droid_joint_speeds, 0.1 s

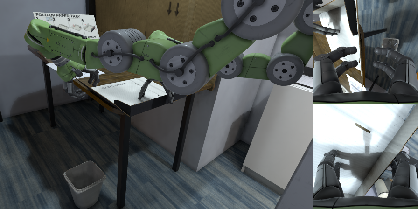R joints -17 9 60 31 48 -134 -142, 535 -63 772, -9 -6 -99, -87 -48 11, 126, tips 19 -76 146, 18 73 147, -18 74 147, -18 -77 146. L joints 18 37 40 16 81 -130 -57, 628 229 837, -2 -57 -82, 3 82 -57, 36, tips 18 26 131, 18 -26 130, -18 -26 130, -18 26 131. Torso joints 612. Base. Camera -83 590 1182, 61 -65 -44, -68 -72 12

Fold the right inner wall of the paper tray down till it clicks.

[0.00, 0.00, 0.00, 0.00, 0.00, 0.00, 0.00, 0.07, -0.010, 0.004, 0.000, 0.000, 0.000, 0.000, 0.000, 0.000, 0.000, 0.000, 0.014, 0.001, -0.01, 0.02, -0.02, 0.00, -0.01, 0.01, 0.00, 0.72, 0.000, 0.000, 0.000, 0.000, 0.000, 0.000, 0.000, 0.000, 0.000, 0.000, 0.000, 0.000, 0.000, 0.000, 0.000, 0.00]
